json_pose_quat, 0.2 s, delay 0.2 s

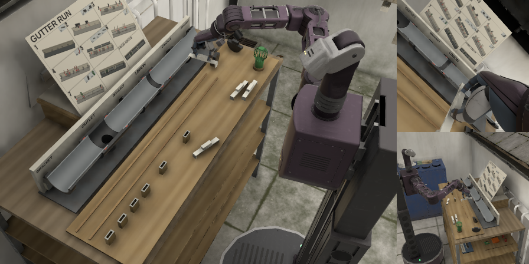R 463 -378 184, 0 -1 -100, 99 -15 0, 23, tips 13 14 104, 13 61 105, 5 38 53, -8 35 47, -18 35 43. Base. Camera 151 750 1116, 18 -63 -75, -96 -29 2
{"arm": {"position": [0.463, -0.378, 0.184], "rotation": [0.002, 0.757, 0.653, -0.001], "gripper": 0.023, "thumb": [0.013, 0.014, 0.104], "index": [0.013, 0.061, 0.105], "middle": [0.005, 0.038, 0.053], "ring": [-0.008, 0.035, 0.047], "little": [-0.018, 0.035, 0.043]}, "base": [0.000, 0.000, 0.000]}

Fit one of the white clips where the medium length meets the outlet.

{"arm": {"position": [0.518, -0.294, 0.179], "rotation": [0.002, 0.764, 0.645, 0.001], "gripper": 0.008, "thumb": [0.014, 0.033, 0.100], "index": [0.015, 0.042, 0.100], "middle": [0.005, 0.038, 0.052], "ring": [-0.008, 0.035, 0.048]}}
